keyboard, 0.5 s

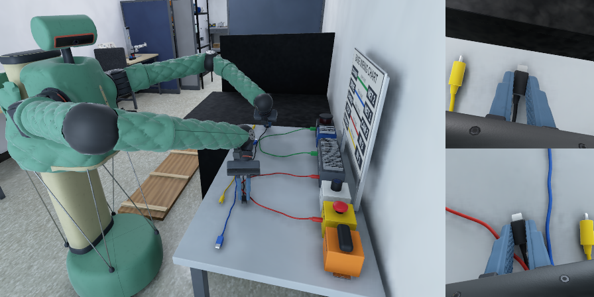R 46 561 729, -3 78 -62, -100 -1 3, 16. L 215 558 1343, 20 78 59, 94 0 -33, 16. Base. Camera 586, -2 46 89, 100 4 0

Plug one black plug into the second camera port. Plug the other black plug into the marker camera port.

R> d45 r24 s3 q17 x16 L> d18 r22 s84 e19 x16
